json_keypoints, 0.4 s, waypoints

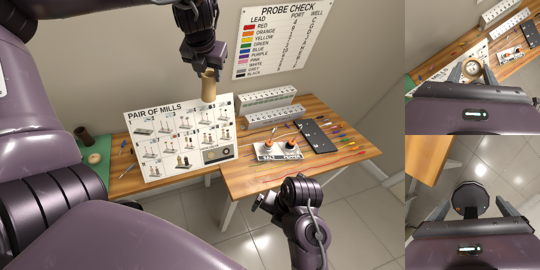R 371 -57 90, 0 0 -100, 0 -100 0, 110. L 537 290 397, 45 8 -89, 18 -98 0, 48. Base. Head 33 49. Camera 122 43 678, 54 36 -76, 55 -84 0
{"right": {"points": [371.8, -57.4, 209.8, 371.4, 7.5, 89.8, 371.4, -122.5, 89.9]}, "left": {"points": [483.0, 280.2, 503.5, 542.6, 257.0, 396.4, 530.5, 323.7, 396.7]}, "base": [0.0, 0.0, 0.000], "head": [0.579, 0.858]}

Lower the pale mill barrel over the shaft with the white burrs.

{"right": {"points": [371.4, -57.0, 210.0, 371.3, 7.9, 90.0, 371.3, -122.1, 90.1]}, "left": {"points": [482.7, 281.6, 503.2, 541.9, 261.3, 396.3, 530.9, 321.9, 396.5]}, "base": [16.8, -63.4, -0.184], "head": [0.571, 0.861]}
